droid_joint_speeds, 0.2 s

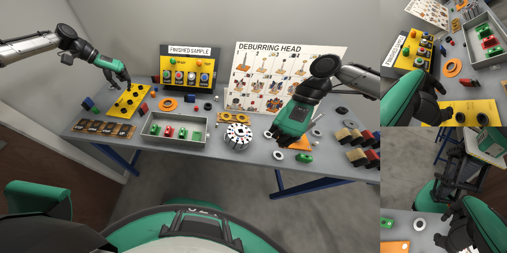R joints 80 63 -79 107 106 -103 -106, 375 -264 115, 13 -16 -98, -88 43 -19, 16, tips 15 25 124, 15 68 125, 7 43 74, -10 40 66, -22 39 60. L joints 100 61 -105 63 133 -71 -76, 547 387 134, -1 0 -100, -36 93 1, 15, tips 15 -25 124, 15 -69 125, 6 -43 74, -10 -40 66, -21 -39 59. Torso joints 284. Base. Head 9 49. Camera 112 12 489, 58 10 -81, 15 -99 -1

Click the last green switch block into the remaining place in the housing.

[-0.09, 0.43, -0.02, 0.01, -0.43, -0.28, -1.00, 0.84, 0.000, 0.000, 0.000, 0.000, 0.000, 0.000, 0.000, 0.000, 0.000, 0.000, 0.000, 0.000, 0.000, 0.000, 0.000, 0.00, 0.00, 0.00, 0.01, 0.00, 0.00, 0.00, 0.84, 0.000, 0.000, 0.000, 0.000, 0.000, 0.000, 0.000, 0.000, 0.000, 0.000, 0.000, 0.000, 0.000, 0.000, 0.000, 0.000, 0.000, 0.000, 0.00, 0.00, 0.00]
